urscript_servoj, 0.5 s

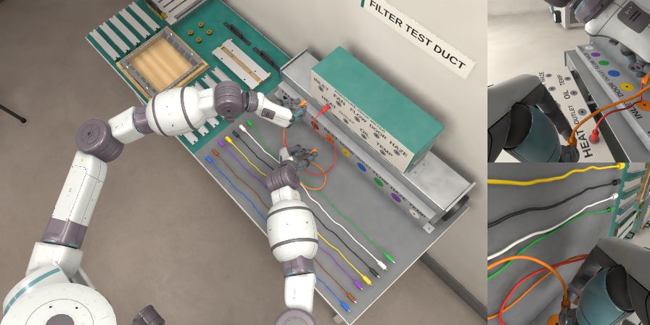R joints 127 20 -94 76 59 -40 -51, 1019 62 77, 87 -18 -46, -1 92 -39, 0, tips 20 44 152, 24 72 154, 9 56 78. L joints 131 39 -82 75 96 -34 -77, 1049 147 275, 88 2 -48, -2 100 -1, 0, tips 21 -44 153, 25 -72 154, 9 -56 78. Torso joints 269. Base. Camera 546 -370 1479, 18 37 -91, 75 -65 -12
servoj([2.2093, 0.3486, -1.6411, 1.3268, 1.0347, -0.7064, -0.8978]) # right
rq_move(255) # right
set_thumb([0.020, 0.044, 0.152]) # right
set_index([0.024, 0.072, 0.154]) # right
set_middle([0.009, 0.056, 0.078]) # right
servoj([2.2920, 0.6854, -1.4318, 1.3143, 1.6753, -0.5927, -1.3411]) # left
rq_move(255) # left
set_thumb([0.021, -0.044, 0.153]) # left
set_index([0.025, -0.072, 0.154]) # left
set_middle([0.009, -0.056, 0.078]) # left
set_torso([0.269])
set_base([0.000, 0.000, 0.0000])

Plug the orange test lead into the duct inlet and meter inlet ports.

servoj([2.1736, 0.2518, -1.6392, 1.0863, 1.1616, -0.6249, -1.0891]) # right
set_thumb([0.023, 0.062, 0.146]) # right
set_index([0.027, 0.055, 0.147]) # right
servoj([2.2540, 0.5708, -1.3410, 1.0834, 1.8078, -0.6668, -1.5964]) # left
set_thumb([0.024, -0.056, 0.149]) # left
set_index([0.026, -0.060, 0.150]) # left
set_middle([0.009, -0.055, 0.078]) # left
set_torso([0.267])
set_base([0.000, 0.000, 0.0001])
